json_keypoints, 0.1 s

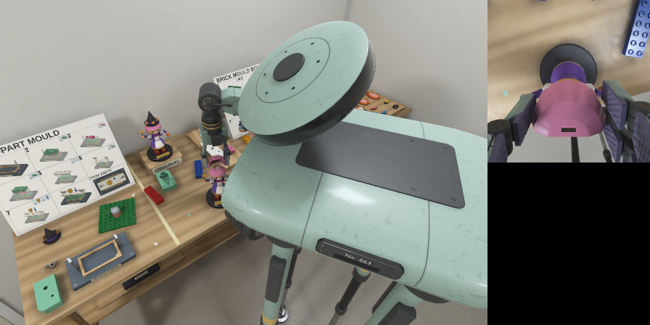R 432 -183 185, 0 0 -100, -75 -66 0, 59. Base. Camera 49 451 840, 30 -68 -67, -92 -40 -1
{"arm": {"points": [432.4, -182.8, 305.0, 462.1, -156.9, 184.9, 402.3, -208.9, 185.0]}, "base": [0.0, 0.0, 0.000]}

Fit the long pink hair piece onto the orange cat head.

{"arm": {"points": [432.3, -182.9, 299.7, 460.2, -158.7, 179.7, 404.3, -207.2, 179.7]}, "base": [-0.1, -0.2, 0.000]}
